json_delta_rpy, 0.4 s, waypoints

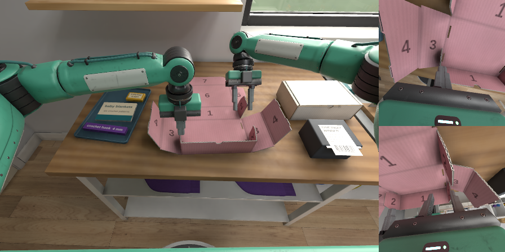R 591 -192 86, -68 -1 -73, 2 -100 0, 41. L 490 20 84, -10 0 -99, 5 -100 -1, 0. Base. Head -1 49. Camera 134 -2 513, 66 -1 -75, -1 -100 0

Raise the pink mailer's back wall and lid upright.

{"right": {"position": {"x": 53.5, "y": -15.3, "z": 3.9}, "rotation": {"roll": -0.5, "pitch": 3.4, "yaw": 0.4}}, "left": {"position": {"x": -1.5, "y": 0.7, "z": -4.8}, "rotation": {"roll": -0.2, "pitch": 0.4, "yaw": 0.0}}}
